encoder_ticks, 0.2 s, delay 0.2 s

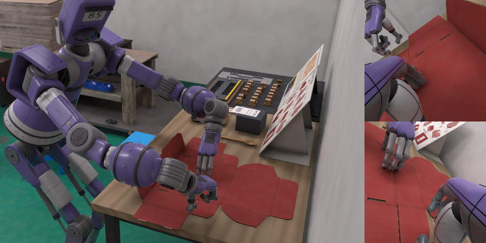R joints 94 28 -36 36 88 -75 -71, 676 -241 33, 8 16 -98, 47 86 17, 26, tips 16 18 106, 16 76 107, 6 43 74, -10 40 66. L joints 94 11 -57 56 82 -71 -52, 610 -25 16, 2 -2 -100, -11 99 -2, 89, tips 15 5 125, 21 -98 125, 4 -99 125, -12 -99 122. Torso joints 376. Base. Camera 940 -1153 764, -31 85 -43, 93 36 4
3120,2370,1641,2459,3050,1196,1240,26,16,18,106,16,76,107,6,43,74,-10,40,66,3121,2177,1401,2688,2982,1244,1458,89,15,5,125,21,-98,125,4,-99,125,-12,-99,122,376,0,0,2048

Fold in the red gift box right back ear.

3106,2352,1629,2429,3003,1274,1289,29,16,16,106,16,78,107,6,43,74,-10,40,66,3115,2171,1394,2672,2979,1244,1452,74,18,0,126,21,-98,125,6,-94,127,-12,-100,122,375,0,0,2048
